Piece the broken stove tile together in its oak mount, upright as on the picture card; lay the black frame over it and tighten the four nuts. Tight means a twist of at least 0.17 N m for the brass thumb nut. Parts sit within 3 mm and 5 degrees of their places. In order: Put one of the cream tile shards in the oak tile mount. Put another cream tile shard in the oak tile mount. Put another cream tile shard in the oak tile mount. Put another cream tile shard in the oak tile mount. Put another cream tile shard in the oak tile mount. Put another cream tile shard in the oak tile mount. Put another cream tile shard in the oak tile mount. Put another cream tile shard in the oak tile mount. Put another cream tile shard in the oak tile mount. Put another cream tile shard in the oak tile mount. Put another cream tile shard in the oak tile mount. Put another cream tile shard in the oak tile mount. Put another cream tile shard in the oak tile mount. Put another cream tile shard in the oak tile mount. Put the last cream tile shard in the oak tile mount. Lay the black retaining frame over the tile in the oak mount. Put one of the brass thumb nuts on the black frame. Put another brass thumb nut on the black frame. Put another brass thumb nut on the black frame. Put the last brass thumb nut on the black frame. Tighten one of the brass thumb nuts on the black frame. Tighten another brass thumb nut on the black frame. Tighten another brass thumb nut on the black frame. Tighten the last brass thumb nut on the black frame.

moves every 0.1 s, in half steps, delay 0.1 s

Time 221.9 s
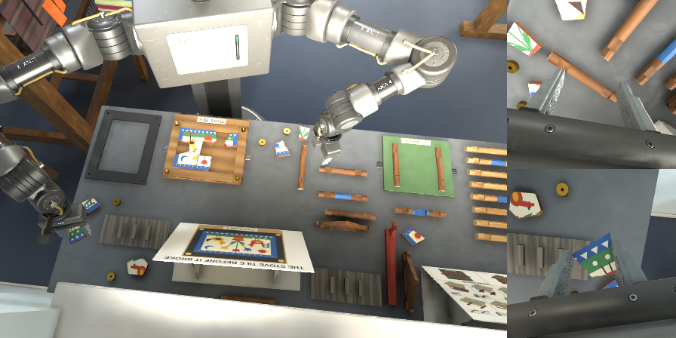C570 R370758297501595470404492473051e329673358 L557766365500600500528500404067e608672385

R608502606519416510500e538478464
R610502606519416506500
R608502604518416504500
R610502604516416500500
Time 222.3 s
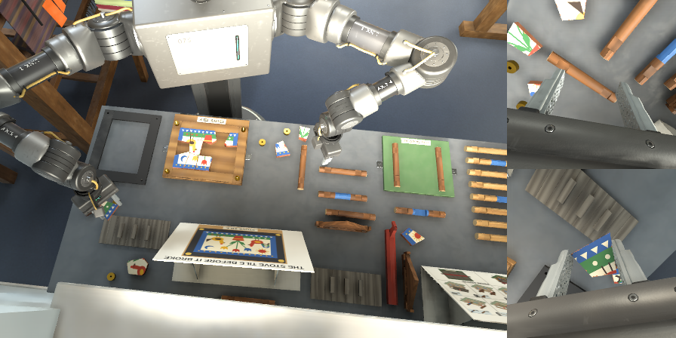C570 R392758317507598484434492425051e336669352 L557766365500600500528500404067e608672385

R610502604514416497500
R610502606515416493500e580488444
R610500606513414491500
R610500606511416489500
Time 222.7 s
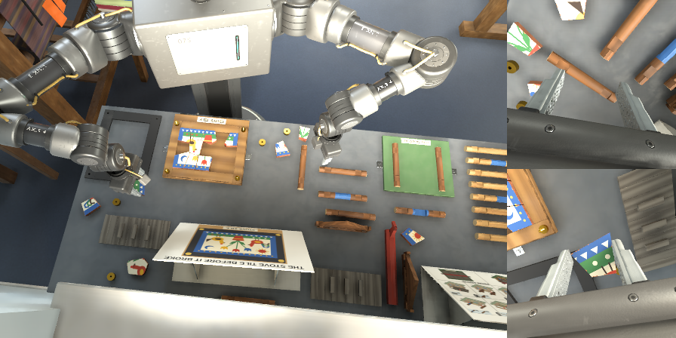C570 R413758337512599499485501401051e348667341 L557766365500600500528500404067e608672385

R610500606510416485500
R610500604510416481500
R610498604508416479500e613518453
R612498606507418475500e623524460
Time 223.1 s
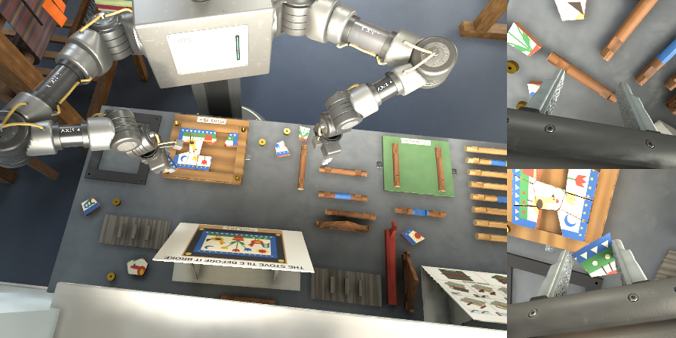C570 R434758356518598513541505409051e368668330 L557766365500600500528500404067e608672385

R608500604505422472500e622532468
R599506595505430474500e617540476
R584516583504442476500
R565530567504460482500
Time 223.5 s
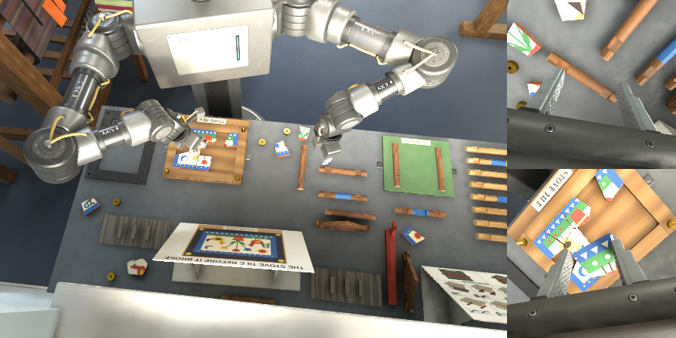C570 R455759376523594527582497442051e392673323 L557766365500600500528500404067e608672385

R547544553501476488500
R532554540501488494500
R525560533
R521564528
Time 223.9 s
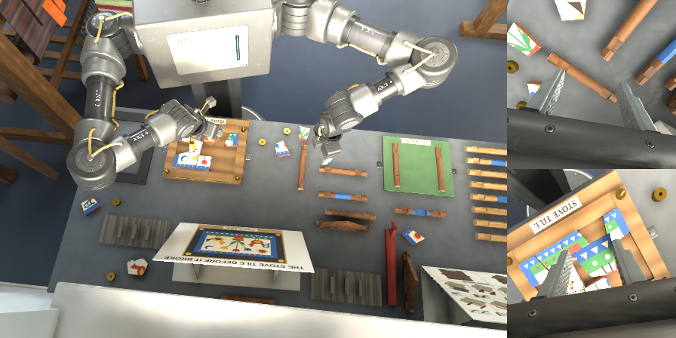C570 R466767387524591533591490460051e407686322 L557766365500600500528500404067e608672385

R519562526
R516554522e529554511
R512540517
R507522511
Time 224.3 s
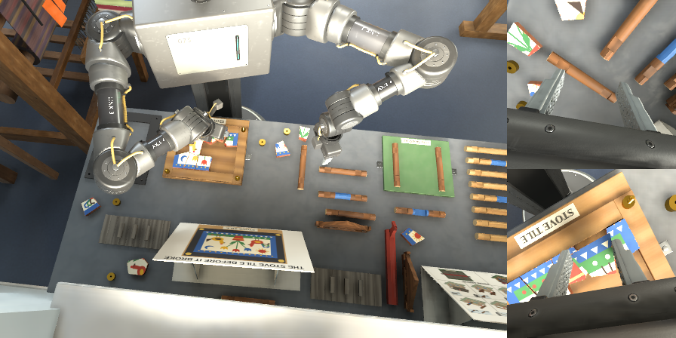C570 R470779392524591533591490460051e414700324 L557766365500600500528500404067e608672385

hold
hold
hold
hold
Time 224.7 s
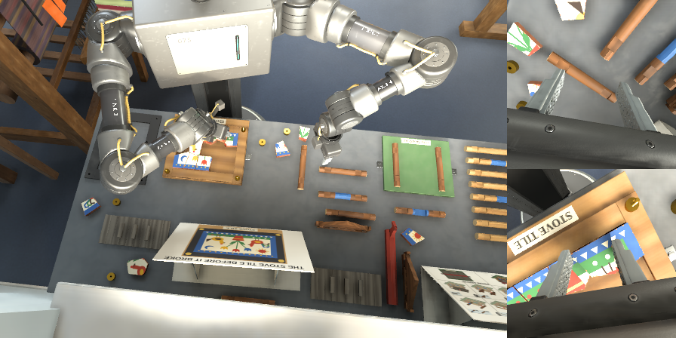C570 R470782393525591533591490460051e415702325 L557766365500600500528500404067e608672385

R498500500
R498504500500498500500
R498508502
R498508502
hold
R498502500500500502500
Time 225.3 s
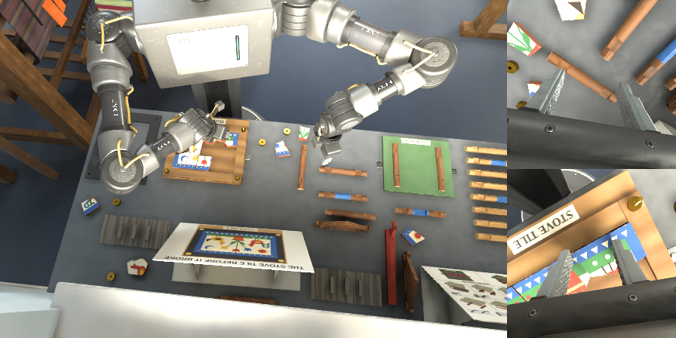C570 R470783394524591533592490461051e415704325 L557766365500600500528500404067e608672385

R498504500501500508500
R500506498501500514500
R502506498501500514500
R502506498501500512500
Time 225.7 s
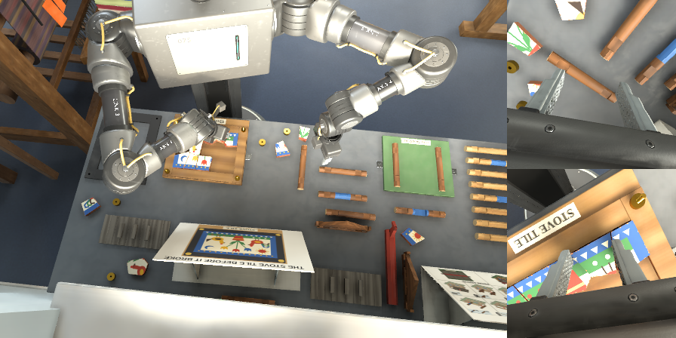C570 R470784393520592534592494461051e418703325 L557766365500600500528500404067e608672385

R500504500501500508500
R500504500500500504515
R500502500500500502507
hold
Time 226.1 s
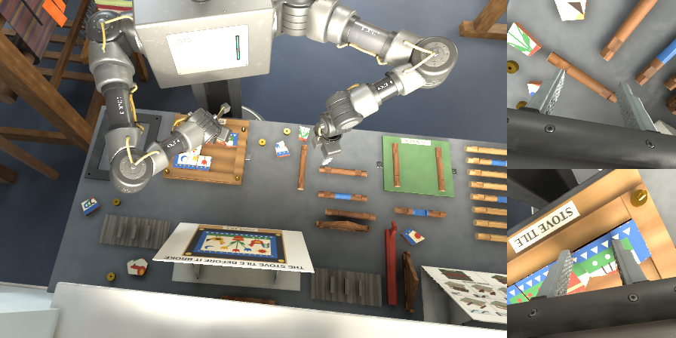C570 R470785393514593534592500461052e422702326 L557766365500600500528500404067e608672385

hold
hold
hold
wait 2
R495480493 L510500505
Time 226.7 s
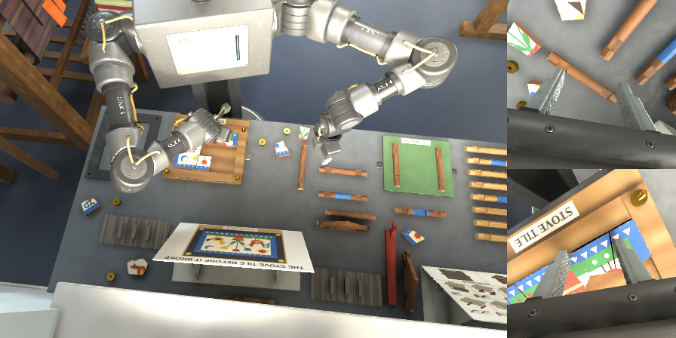C570 R470785393514593534592501461058e422702326 L557766365500600500528500404067e608672385

R486462482500506502500 L521500512
R460452462501528510500 L536498518
R433456447502552520500 L542498520
R410470438503574528500e395446485 L536498518e526498545
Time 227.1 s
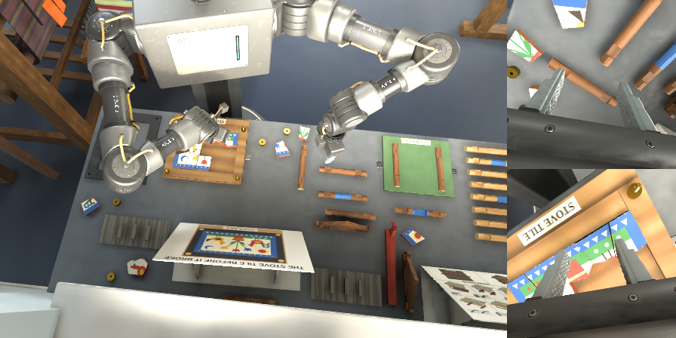C570 R467779389514593533589503455058e417695324 L561766367500600500528500404067e611672389

R398488439505588533500e388458494 L525500513
R392500441503594532500e381468502 L514500505
R392502441503596532500e376472509
R394500441501596530500e377470519 L500498500e498496498
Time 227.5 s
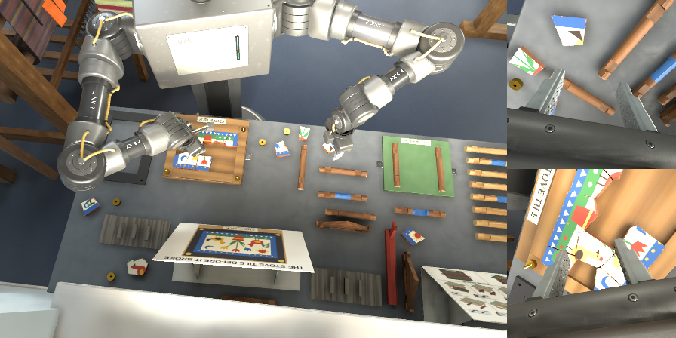C570 R448775378512595528548519415058e395687322 L567766369500600500528500404067e615673396

R394502439501596530500e377470527
R394502439499598528500
R396500441499596526500
R394500441498598524500
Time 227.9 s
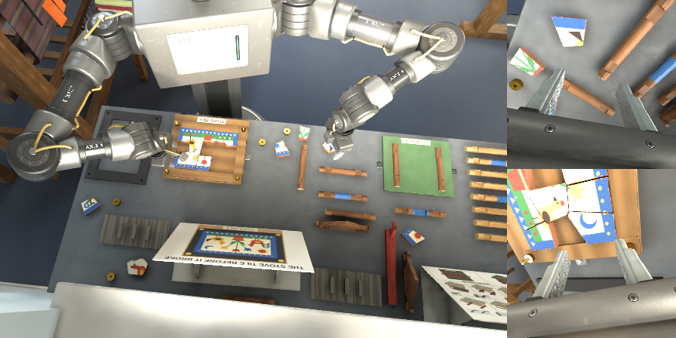C570 R427775366509597522481523405058e370681328 L567766369500600500528500404067e615672396

R394500441498598524500
R394500439498596522500
R394500439496598520500e402500572
R392500441496600518500
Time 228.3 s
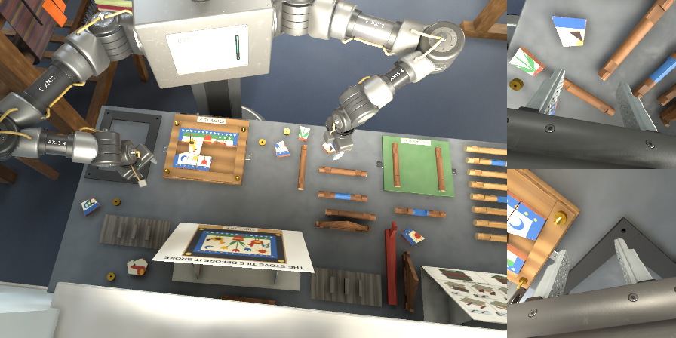C570 R405775354507599516423515438058e347678340 L567766369500600500528500404067e615672396

R394500441494598517500
R394500439494598516500
R396500439493598513500
R396500439493598511500
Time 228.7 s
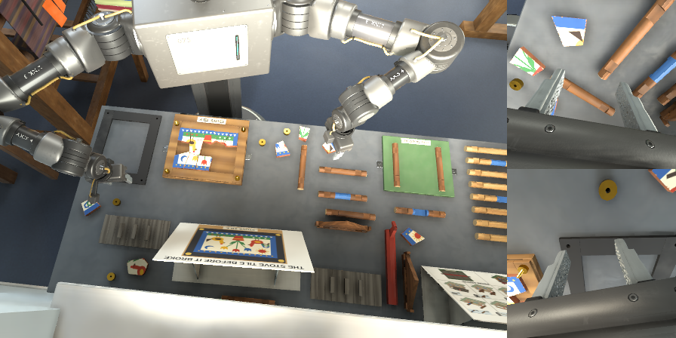C570 R384776342504600509400504502058e331679355 L567766369500600500528500404067e615672396

R398500441491596509500
R405502446493588509500e472504539
R420506454493576507500e481498526
R449516469496548504500
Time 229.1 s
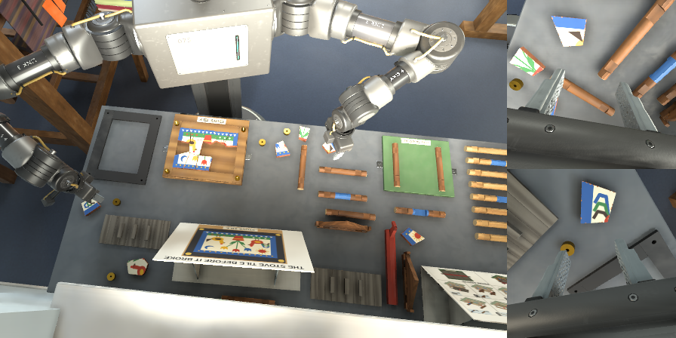C570 R364776331502600503422500563058e323681366 L567766369500600500528500404067e615672396

R476526483496522502500
R492522495498506502500
hold
hold
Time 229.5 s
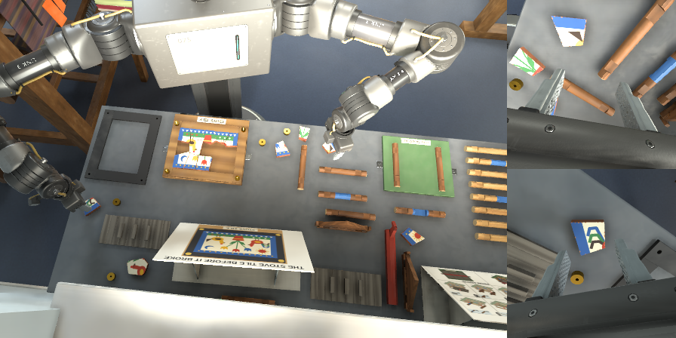C570 R356780327500600500439500579058e322682367 L567766369500600500528500404067e615672396

R502500500
hold
hold
R500512500
R498526498
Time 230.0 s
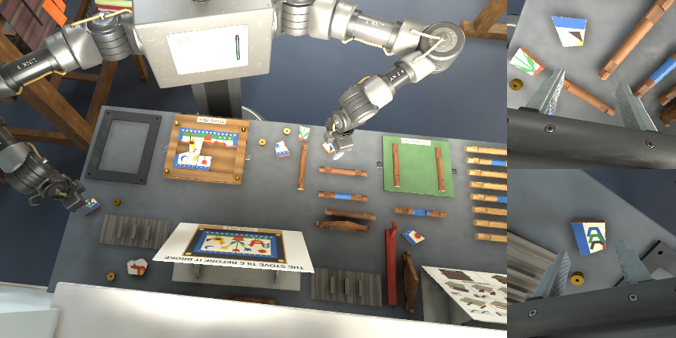C570 R357780327500600500438500579058e322682367 L567766369500600500528500404067e615672396

R498542500e503528492
R498548498
R498544500
R500530500
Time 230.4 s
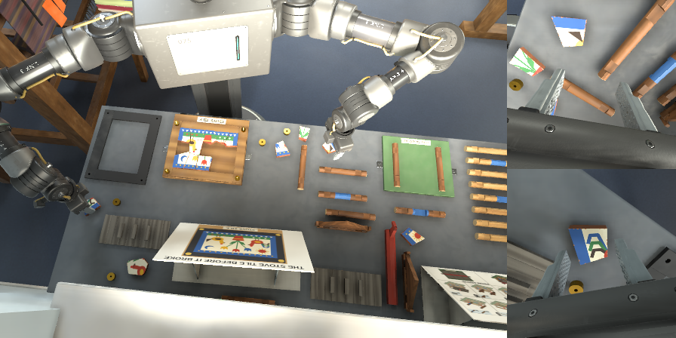C570 R356787327500600500438500579058e323686366 L567766370500600500528500404067e615673396

R500516502
hold
hold
R500500500500500500479
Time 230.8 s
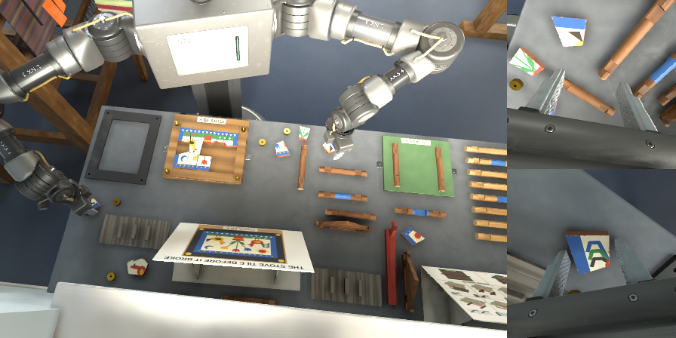C570 R356791326500600500438500579058e323688365 L567766369500600500528500404067e615672396

hold
hold
hold
hold
hold
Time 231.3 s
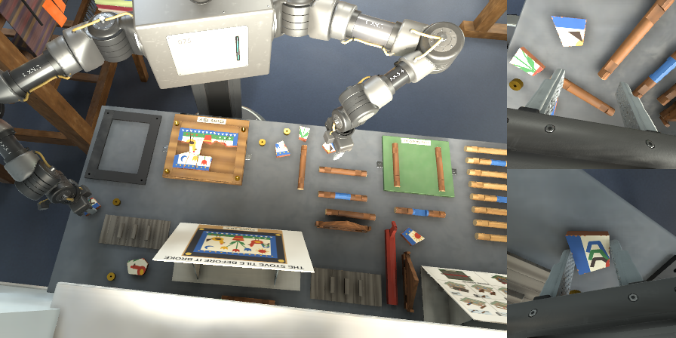C570 R356791326500600500438500579046e323688365 L567766369500600500528500404067e615672396

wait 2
R500480500
R504456500
R517424506500498500500
R539408516500494500500
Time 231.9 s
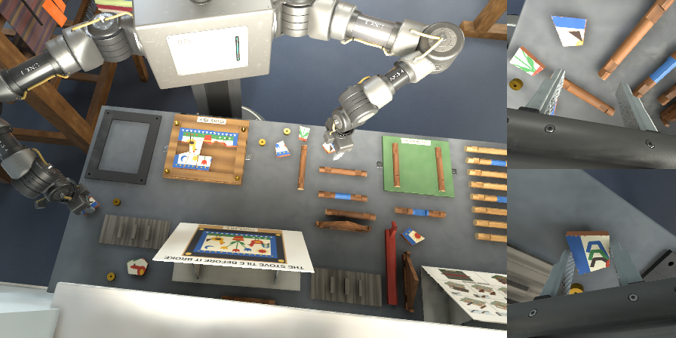C570 R357786326500600500438500579046e323686366 L567766369500600500528500404067e615672396

R573426530500486500500
R606460541502480500500e529476455
R624486549502476500500e552480429
R631496552502474500500
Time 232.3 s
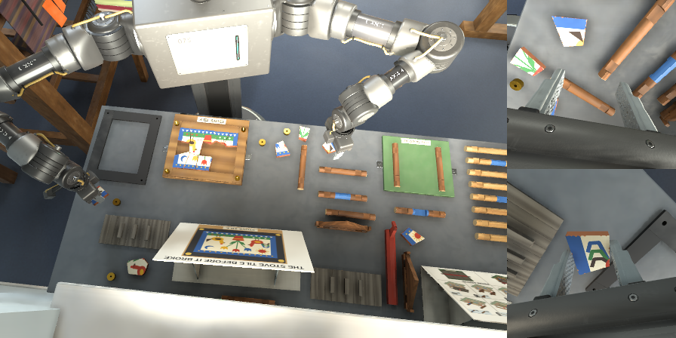C570 R372773333500600500431500572046e324681364 L567765370500600500528500404067e615672396

R633500554502474500500
R631500554500474498500
R631500554500476498500e621498402
R631500554502476498500e643498404
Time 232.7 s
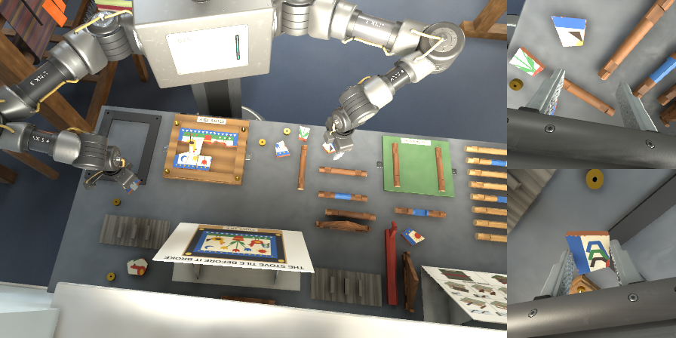C570 R398773343500600499419500559046e340680345 L567766369500600500528500404067e615672396

R631498554502474500500e666490409
R631498554502474500500e685482425
R629500554500476500500e689482441
R627500553500476498500e687490465 L500500502
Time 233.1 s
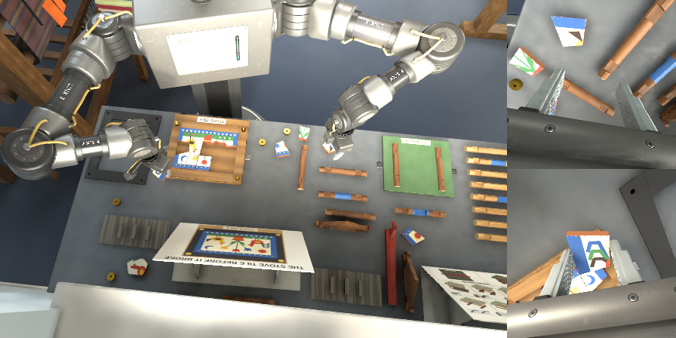C570 R424773353499600500410499544046e373678327 L567766369500600500528500404067e615672396

R629498552500476498500
R629500554500474500500
R629500552500474500500
R625500551500476500500
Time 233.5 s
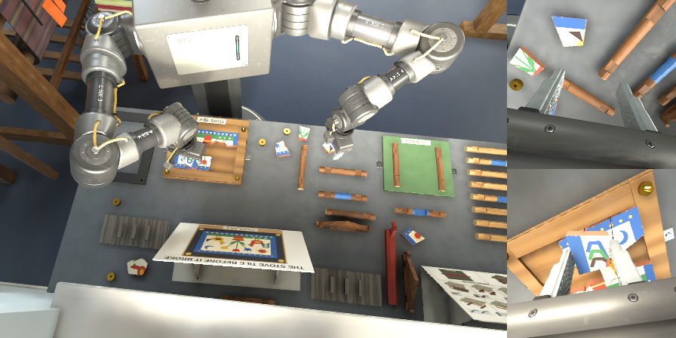C570 R450773363499600500404499528046e410677323 L567766369500600500528500404067e615672396

R620500549500478498500
R608504545500480498500
R583522535500484498500
R556538522500488498500e554532522
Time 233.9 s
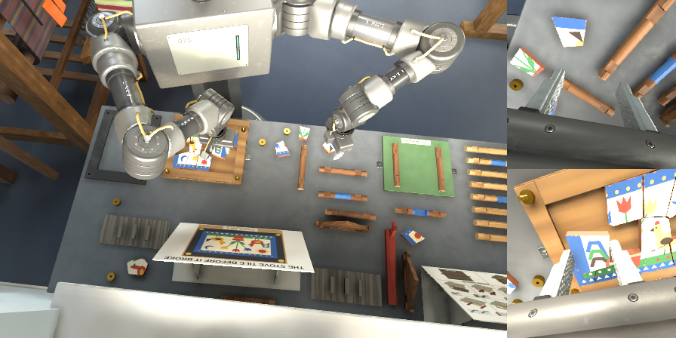C570 R473774372499600500401499514046e437679329 L567766370500600500528500404067e615672396

R525544509e527536511
R508538503e510530505
R498522500
hold
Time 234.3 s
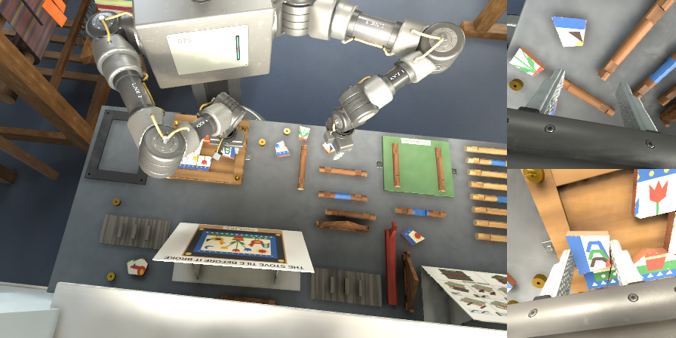C570 R478782374500600500400500510046e444685332 L567766369500600500528500404067e615672396

R500500500
hold
hold
R498500500
R498502500
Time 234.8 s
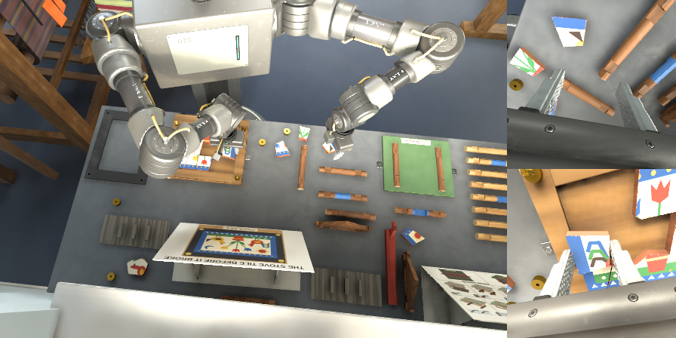C570 R478782374500600500400500510046e444686332 L567766370500600500528500404067e615672396

R500506502
R500508502
R500510500
R500510500
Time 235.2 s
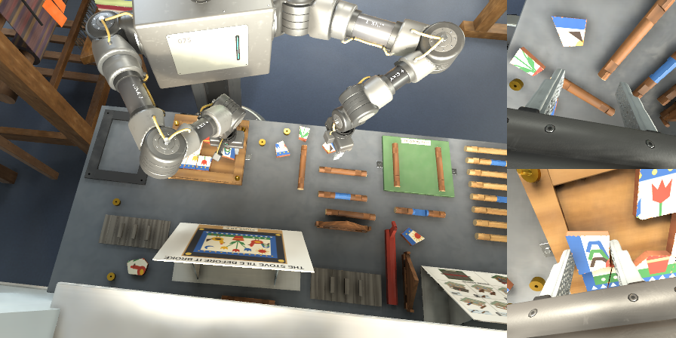C570 R478784374500600500400500510046e444687332 L567766370500600500528500404067e615672396

R500510500
R500510502
R500510502
R502508504
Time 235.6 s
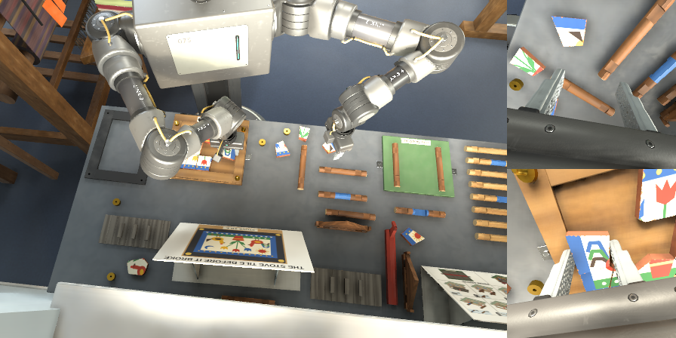C570 R478786374500600500401500510046e444689332 L567766370500600500528500404067e615672396

R504506504
R502506502
R500504500500500500514
R500502500500500500507
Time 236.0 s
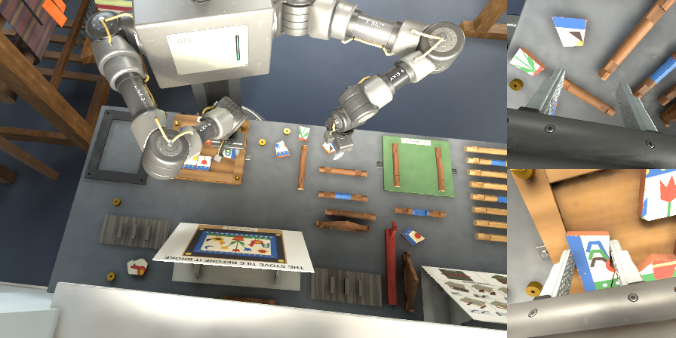C570 R478787375500600500401500510046e445691332 L567766370500600500528500404067e615672396

R500500500
hold
hold
hold
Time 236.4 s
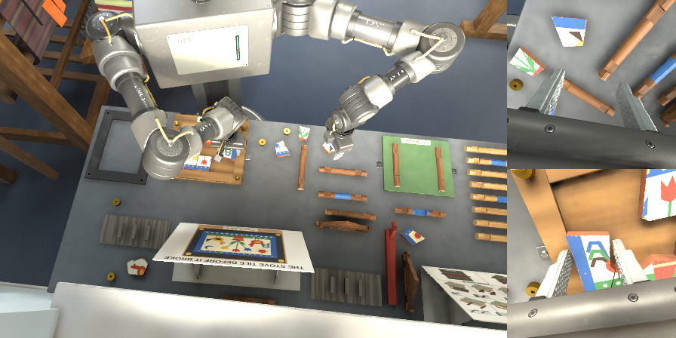C570 R478787375500600500401500510053e445691332 L567766370500600500528500404067e615672396

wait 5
R498478500
R494456495500504500525
R473442471498522498500
R448444442498542498500
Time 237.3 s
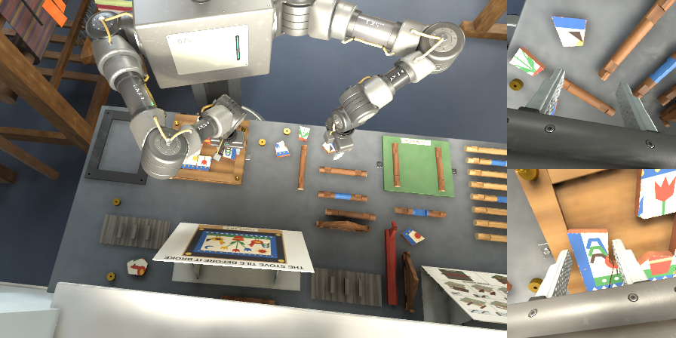C570 R478783375500600500401500511053e445687332 L567766369500600500528500404067e615672396

R420460415498562498500
R404482402498572496500
R396496395498580496500
R396498395498582496500e335488481
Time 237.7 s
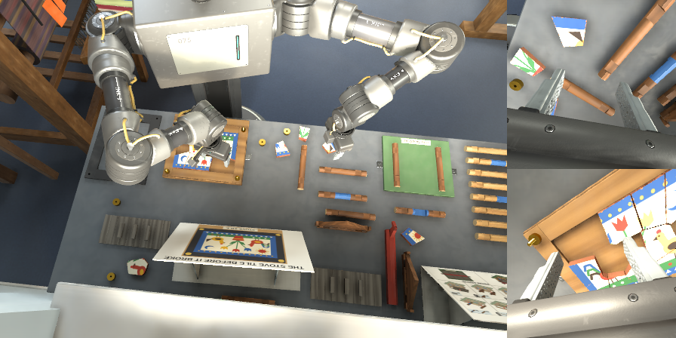C570 R464775360502600498412503547078e423680324 L567766370500600500528500404067e615672396

R398498395499582494500e339490497
R400498395499582492500e342494512
R398498393499584492500e345500522
R401498391499586492500e362500530
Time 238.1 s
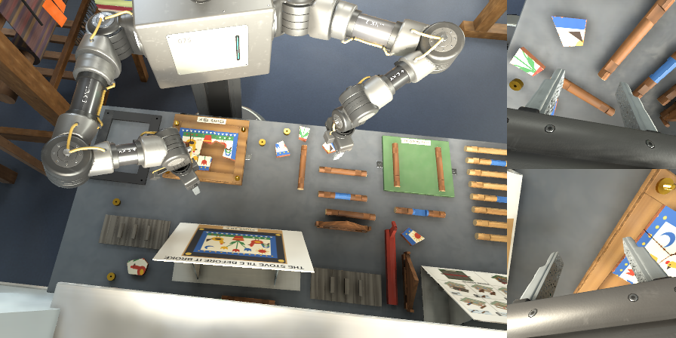C570 R444775339504600496451506587078e390678323 L567766370500600500528500404067e615672396

R405498388501584492500e382502534
R409502386501582490500e400506536
R418500379499578488500e422506532
R422500375497574488500
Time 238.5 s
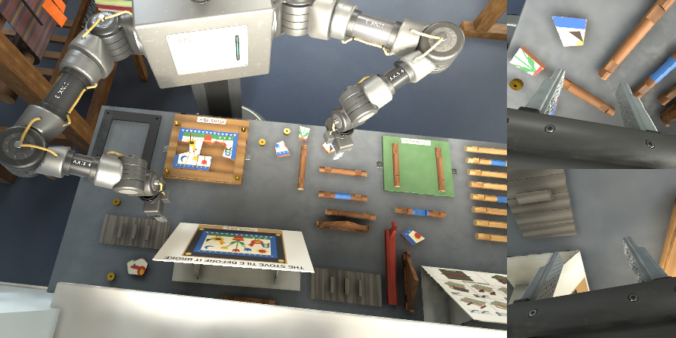C570 R425775317508599493507506600078e366679330 L567766370500600500528500404067e615672396

R429504372497570488500
R433510372499568488500
R444514382499562488500
R454516401499552490500
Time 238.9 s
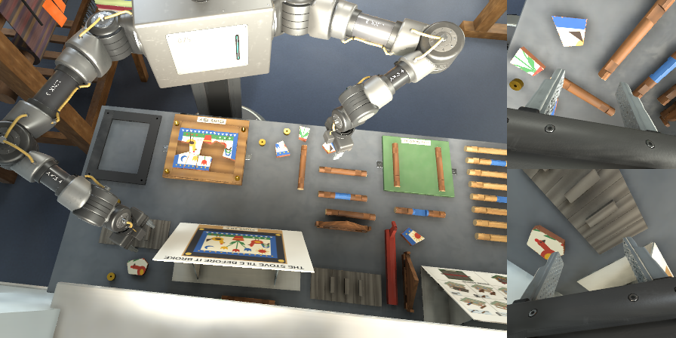C570 R410776292511599488555504584078e357682334 L566766370500600500528500404067e615672396

R469516428499536492500
R482516456498522496500
R494510479498510498500
hold
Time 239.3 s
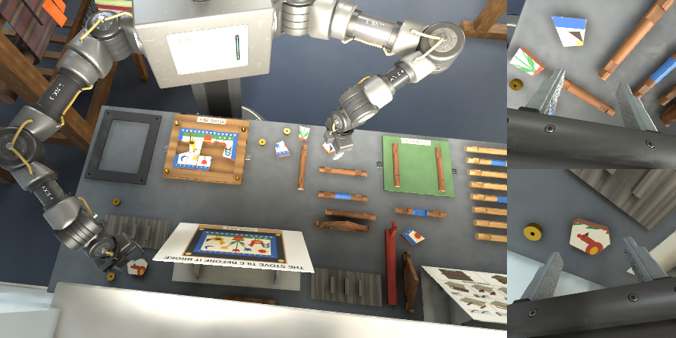C570 R402779277513598485576500565078e359687333 L567766369500600500528500404067e615672396

hold
hold
hold
R504512496
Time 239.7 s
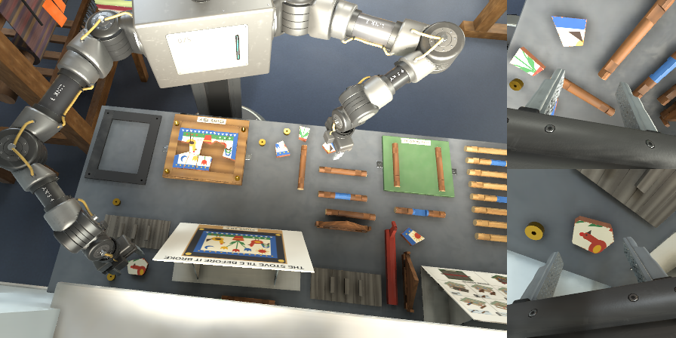C570 R402779276513598484577500564078e359687333 L567766370500600500528500404067e615672396

R507526495
R511542493e521522490
R509548491e525520489
R509544493e523520490
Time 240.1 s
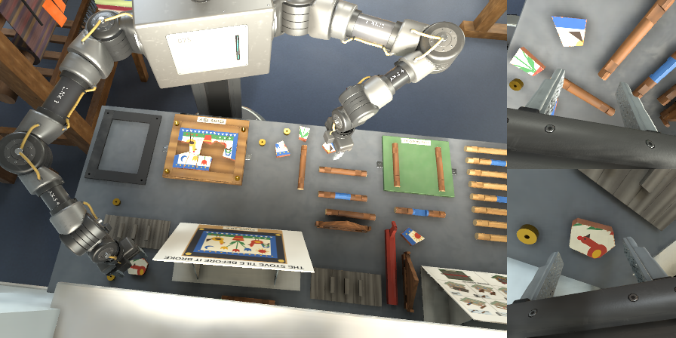C570 R403785275513598484577500564078e362690332 L567766370500600500528500404067e615672396

R505530494500500500500e515520495
R502514496
hold
hold
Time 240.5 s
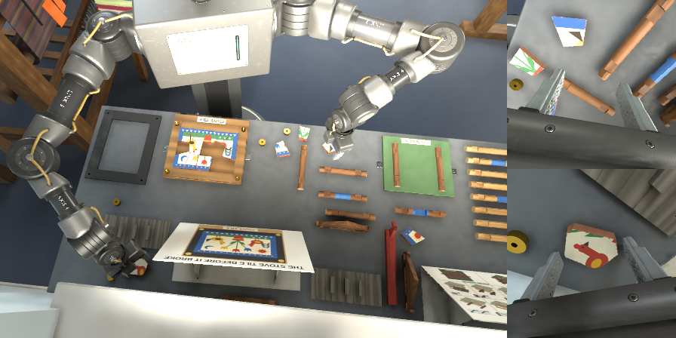C570 R404791274513598484577500564078e365693330 L567766370500600500528500404067e615672396

R500500500500500500478
hold
hold
hold
hold
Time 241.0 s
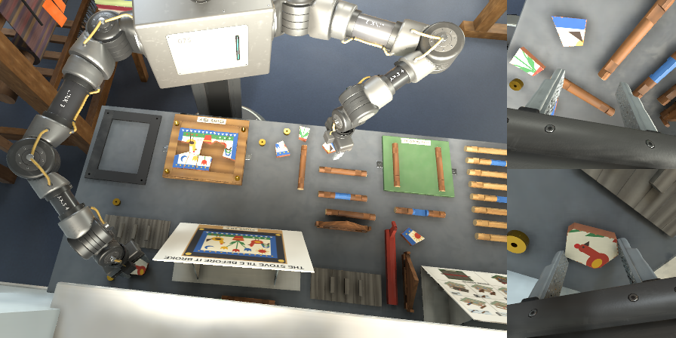C570 R404791274513598484577500564064e365693330 L567766370500600500528500404067e615672396

hold
R498482504
R497460514500498500500
R504438537500494502500
R519430566500486502500
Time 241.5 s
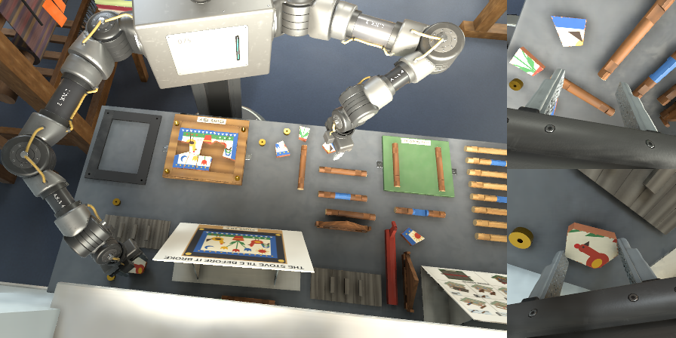C570 R404786275513598484576500565064e363691331 L567766369500600500528500404067e615672396

R534438596500476504500
R547452613500468504500e472462517
R556466622502462504500e485468509
R562474623504458504500e504476498
